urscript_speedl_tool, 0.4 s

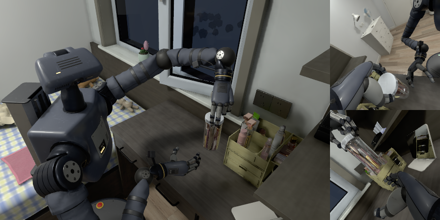R 97 706 682, 43 11 90, 90 -2 -43, 80, tips 15 -1 124, 21 94 125, 4 94 126, -13 95 122, -27 96 107. L 185 499 665, 0 100 0, 18 0 98, 59, tips 16 -9 124, 24 -83 126, 7 -83 125, -10 -43 56, -22 -42 51. Base. Camera 880, 0 57 82, 100 0 0

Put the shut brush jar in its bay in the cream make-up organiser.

speedl(in_tool([0.000, 0.000, 0.000, 0.00, 0.00, 0.00]), a=5) # right
rq_move(42) # right
set_thumb([0.000, 0.000, 0.000]) # right
set_index([0.000, 0.000, 0.000]) # right
set_middle([0.000, 0.000, 0.000]) # right
set_ring([0.000, 0.000, 0.000]) # right
set_little([0.000, 0.000, 0.000]) # right
speedl(in_tool([-0.088, 0.013, 0.008, -0.01, 0.02, -1.24]), a=5) # left
rq_move(138) # left
set_thumb([0.000, 0.000, 0.000]) # left
set_index([0.000, 0.000, 0.000]) # left
set_middle([0.000, 0.000, 0.000]) # left
set_ring([0.000, 0.000, 0.000]) # left
set_little([0.000, 0.000, 0.000]) # left
set_base([0.000, 0.000, 0.000])
